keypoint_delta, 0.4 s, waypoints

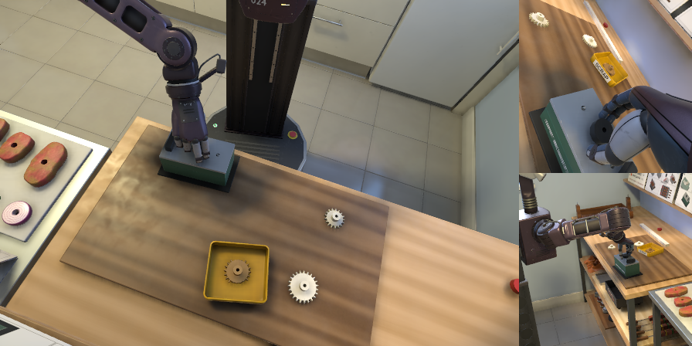R -74 567 366, -1 100 1, 24 1 -97, 37, tips 13 14 104, 20 64 106, 5 64 106, -8 34 55, -18 33 50. Base. Camera 665, 8 88 47, 100 -9 0

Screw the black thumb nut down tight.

R500500499482500475517500523t500507500i500496500m500497499r500501500l501500499 B500500500
